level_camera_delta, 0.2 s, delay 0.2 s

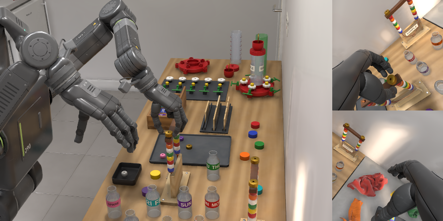R -149 482 823, 0 100 0, 98 0 -20, 96, tips 15 -12 123, 21 106 124, 4 106 125, -13 107 122, -28 104 102. L -29 667 1176, 0 100 0, -95 0 30, 29, tips 15 -25 124, 24 -69 125, 6 -69 125, -10 -41 66, -21 -39 60. Base. Camera 914, -2 46 89, 100 5 0

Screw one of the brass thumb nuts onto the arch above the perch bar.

R500500499 L501500499500393500501t500501500i500500500m500500500r500500500l500500500 B500500500
